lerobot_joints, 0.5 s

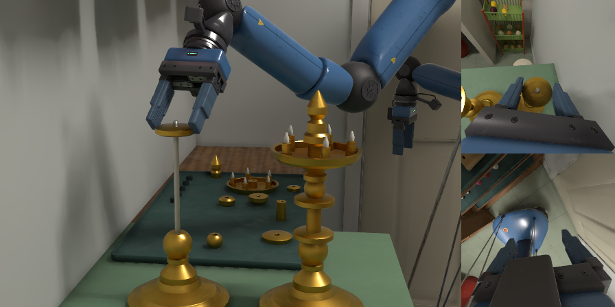R joints 0 -26 132 0 -106 0, 272 -215 843, 0 0 -100, 0 -100 0, 94. L joints 58 36 87 -26 -85 -148, 349 821 1069, -7 70 -71, 99 11 0, 59. Torso joints 693. Base. Camera -180 1589 1230, 48 -85 -22, -87 -49 0
{"right_j1.pos": -0.1, "right_j2.pos": -25.7, "right_j3.pos": 131.7, "right_j4.pos": 0.0, "right_j5.pos": -106.1, "right_j6.pos": 0.1, "right_grip.pos": 100, "left_j1.pos": 57.6, "left_j2.pos": 36.1, "left_j3.pos": 86.9, "left_j4.pos": -26.1, "left_j5.pos": -85.3, "left_j6.pos": -148.2, "left_grip.pos": 63, "t1.pos": 692.9, "forward.pos": 0.0, "left.pos": 0.0, "turn_left.pos": 0.0}

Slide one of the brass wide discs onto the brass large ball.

{"right_j1.pos": 0.0, "right_j2.pos": -25.7, "right_j3.pos": 131.7, "right_j4.pos": 0.0, "right_j5.pos": -106.0, "right_j6.pos": 0.0, "right_grip.pos": 100, "left_j1.pos": 57.6, "left_j2.pos": 30.8, "left_j3.pos": 78.5, "left_j4.pos": -27.3, "left_j5.pos": -72.9, "left_j6.pos": -142.0, "left_grip.pos": 51, "t1.pos": 693.0, "forward.pos": 0.0, "left.pos": -0.1, "turn_left.pos": 0.0}
